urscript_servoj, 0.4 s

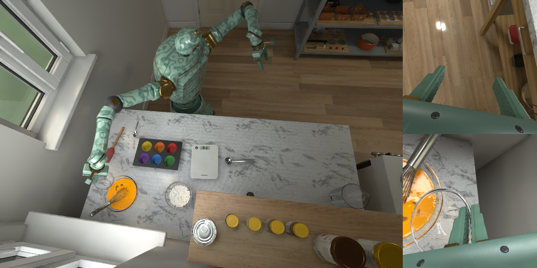R joints 42 124 -59 62 -105 74 -18, 164 -885 1041, -19 -58 -79, -67 -50 54, 6. L joints 149 64 -111 122 -121 101 34, 516 302 1048, 48 6 -87, 15 -99 2, 78. Torso joints 201. Base. Camera 808 -625 2055, -30 27 -92, 80 60 -8
servoj([0.7254, 2.1614, -1.0254, 1.0792, -1.8360, 1.2940, -0.3165]) # right
rq_move(241) # right
servoj([2.6006, 1.1215, -1.9325, 2.1305, -2.1153, 1.7551, 0.5924]) # left
rq_move(75) # left
set_torso([0.201])
set_base([0.000, 0.000, 0.0000])

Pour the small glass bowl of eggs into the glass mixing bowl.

servoj([0.9096, 2.1587, -1.0735, 0.9396, -1.6659, 1.3486, -0.4326]) # right
rq_move(252) # right
set_base([0.000, 0.000, -0.0001])
